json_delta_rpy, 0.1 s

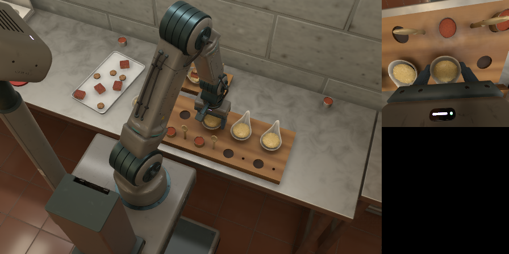R 389 -96 53, 1 -1 -100, 2 100 -1, 71. Base. Camera -364 -349 1279, 49 22 -85, 39 -92 -1

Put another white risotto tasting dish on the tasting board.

{"arm": {"position": {"x": 0.1, "y": 0.1, "z": -1.2}, "grip": 0.61}}
